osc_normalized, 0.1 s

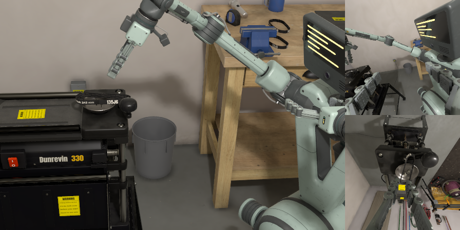R 668 -374 528, 42 -27 -87, 64 77 7, 19. L 380 81 543, -37 -90 -22, -91 40 -9, 116. Camera 1396 752 1214, -55 -65 -53, -78 63 4

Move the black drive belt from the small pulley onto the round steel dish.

[-0.031, 0.016, 0.043, 0.000, 0.000, 0.000, 0.10, 0.000, 0.000, 0.000, 0.000, 0.000, 0.000, -1.00]
